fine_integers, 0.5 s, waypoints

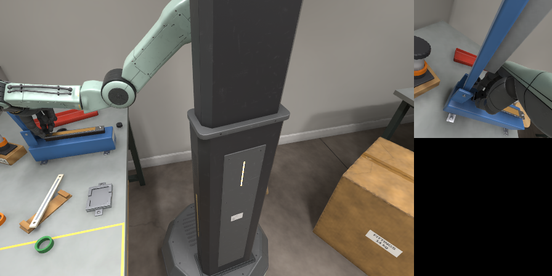R 312 602 919, 0 -1 -100, 95 -32 0, 17, tips 20 37 148, 31 74 150, 7 73 150, -13 49 74. Base. Camera -605 271 1508, 72 -27 -65, -35 -94 0
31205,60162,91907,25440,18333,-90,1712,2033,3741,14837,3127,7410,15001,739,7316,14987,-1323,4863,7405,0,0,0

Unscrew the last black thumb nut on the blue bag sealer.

31263,60124,92319,19570,24527,40,235,2134,5843,14140,2946,6387,14639,749,6266,14539,-1324,5004,6873,1,0,-2
